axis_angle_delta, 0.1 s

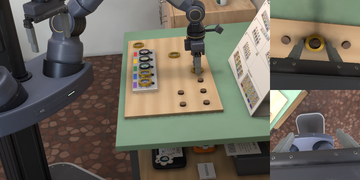R 336 -101 1134, 0 0 -100, 0 -100 0, 110. L 467 461 831, 0 0 -100, 62 -78 0, 58. Camera 1263 -812 1583, -58 65 -49, 78 62 -9

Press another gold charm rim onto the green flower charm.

right position: 0.0 0.0 0.0; rotation: -0.03 -0.05 -1.00 0.1
left position: 0.0 0.0 -0.5; gripper: 3.9
